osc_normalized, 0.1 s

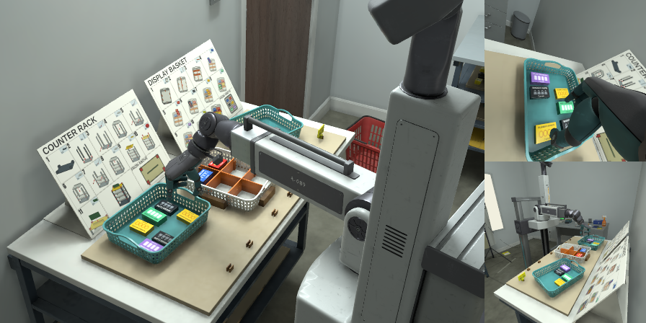R 635 41 131, -2 -4 -100, 56 83 -4, 36, tips 15 9 122, 15 85 123, 6 36 86, -9 31 79, -18 32 70. Base. Camera -341 934 1139, 53 -63 -56, -76 -65 1

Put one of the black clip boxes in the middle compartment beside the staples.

[-0.043, 0.109, -0.008, 0.024, -0.007, 0.242, 0.21, 0.000, 0.000, 0.000, 0.000, 0.000, 0.000, 0.000, 0.000, 0.000, 0.000, 0.000, 0.000, 0.000, 0.000, 0.000, 0.000, 0.000, 0.000]
